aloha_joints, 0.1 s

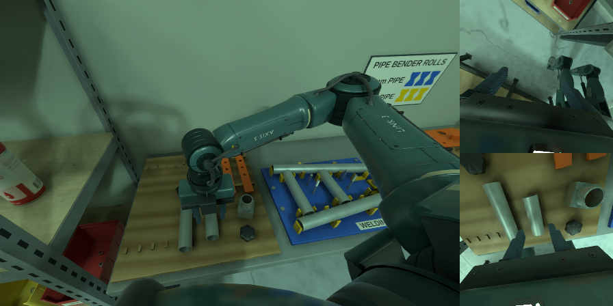R joints 94 33 -101 122 -91 81 102, 345 -87 83, -1 0 -100, -24 -97 0, 48. L joints 107 117 -87 139 -81 108 -152, 201 421 175, 0 0 -100, 8 -100 0, 110. Torso joints 370. Base. Head -24 40. Camera 107 -34 487, 70 -31 -64, -41 -91 0
[1.866, 2.047, -1.520, 2.430, -1.422, 1.879, -2.658, 1.00, 1.646, 0.580, -1.768, 2.130, -1.591, 1.406, 1.789, 0.44, 0.370, 0.000, 0.000, 0.000, -0.417, 0.698]

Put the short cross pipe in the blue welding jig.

[1.866, 2.047, -1.520, 2.429, -1.422, 1.879, -2.659, 1.00, 1.597, 0.574, -1.805, 2.114, -1.660, 1.371, 1.802, 0.44, 0.370, 0.000, 0.000, 0.000, -0.416, 0.698]
